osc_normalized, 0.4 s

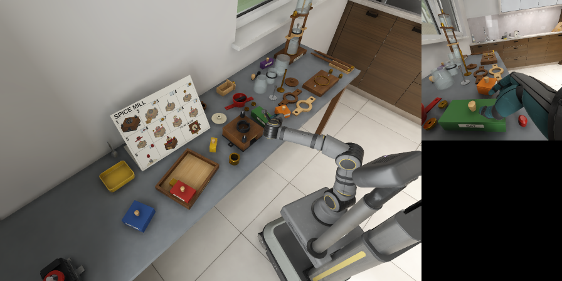R 525 88 941, 79 -6 -62, -7 -100 0, 18, tips 12 18 105, 13 61 105, 6 36 62. Base. Camera -151 716 1856, 57 -24 -79, -40 -91 -1

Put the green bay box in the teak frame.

[0.182, -0.015, -0.133, 0.000, 0.000, 0.000, 0.58, 0.003, 0.007, 0.000, 0.000, -0.010, 0.000, 0.000, 0.000, 0.000, 0.000, 0.000, 0.000]
